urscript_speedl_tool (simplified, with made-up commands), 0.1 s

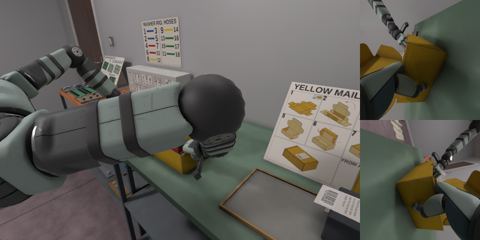R 25 435 604, 16 89 43, -70 -20 68, 3, tips 13 32 103, 18 47 105, 4 48 105, -11 50 102. L -120 440 796, 45 88 14, -65 21 73, 3, tips 10 -35 102, 17 -49 105, 3 -50 105, -11 -52 103. Base. Camera 1317, -3 41 91, 100 6 0

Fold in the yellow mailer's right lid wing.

right: speedl(in_tool([0.011, -0.001, 0.016, 0.00, 0.00, 0.00]), a=5)
right: rq_move(255)
right: set_thumb([0.000, 0.000, 0.000])
right: set_index([0.000, 0.000, 0.000])
right: set_middle([0.000, 0.000, 0.000])
right: set_ring([0.000, 0.000, 0.000])
left: speedl(in_tool([0.000, 0.000, 0.000, 0.00, 0.00, 0.00]), a=5)
left: rq_move(255)
left: set_thumb([0.000, 0.000, 0.000])
left: set_index([0.000, 0.000, 0.000])
left: set_middle([0.000, 0.000, 0.000])
left: set_ring([0.000, 0.000, 0.000])
set_base([0.000, 0.000, 0.00])
